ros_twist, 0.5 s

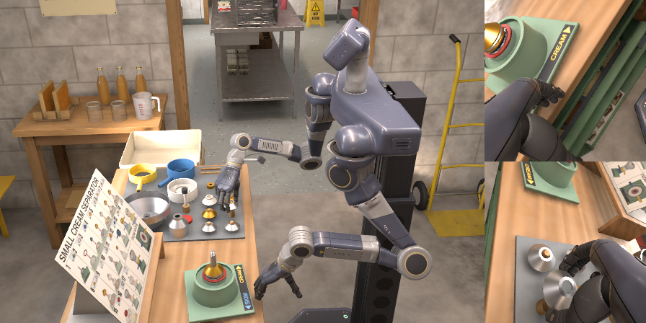R 411 -171 74, 1 1 -100, 50 87 1, 53, tips 15 11 125, 24 79 125, 6 79 125, -10 40 64, -21 39 57. L 264 255 38, -23 7 -97, -89 39 23, 96, tips 15 12 123, 21 -106 124, 4 -106 125, -13 -107 122, -28 -104 102. Base. Camera 380 1322 1093, -1 -87 -49, -100 2 -2

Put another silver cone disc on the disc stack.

right_twist: {linear: {x: 0.032, y: 0.239, z: 0.137}, angular: {x: 0.00, y: 0.00, z: 0.15}}
right_gripper: {position: 0.050}
right_thumb: {thumb_x: 0.000, thumb_y: 0.000, thumb_z: 0.000}
right_index: {index_x: 0.000, index_y: 0.000, index_z: 0.000}
right_middle: {middle_x: 0.000, middle_y: 0.000, middle_z: 0.000}
right_ring: {ring_x: 0.000, ring_y: 0.000, ring_z: 0.000}
right_little: {little_x: 0.000, little_y: 0.000, little_z: 0.000}
left_twist: {linear: {x: 0.000, y: 0.000, z: 0.000}, angular: {x: 0.00, y: 0.00, z: 0.00}}
left_gripper: {position: 0.096}
left_thumb: {thumb_x: 0.000, thumb_y: 0.000, thumb_z: 0.000}
left_index: {index_x: 0.000, index_y: 0.000, index_z: 0.000}
left_middle: {middle_x: 0.000, middle_y: 0.000, middle_z: 0.000}
left_ring: {ring_x: 0.000, ring_y: 0.000, ring_z: 0.000}
left_little: {little_x: 0.000, little_y: 0.000, little_z: 0.000}
cmd_vel: {linear: {x: 0.000, y: 0.000}, angular: {z: 0.000}}
